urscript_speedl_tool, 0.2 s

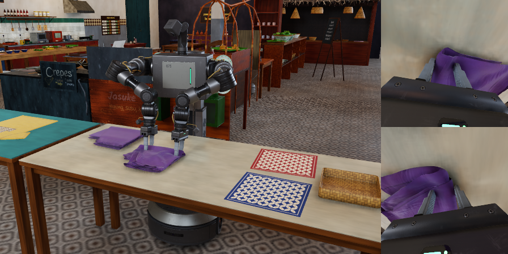R -231 671 1820, -4 99 -15, 42 16 90, 46. L -63 671 1739, -9 99 -11, -41 -14 -90, 46. Base. Camera 689, 0 29 96, 100 0 0

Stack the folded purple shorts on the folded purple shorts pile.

speedl(in_tool([-0.004, -0.013, 0.001, 0.01, 0.00, 0.00]), a=5) # right
rq_move(153) # right
speedl(in_tool([0.001, 0.012, 0.001, 0.00, 0.00, 0.00]), a=5) # left
rq_move(154) # left
set_base([0.000, 0.000, 0.00])
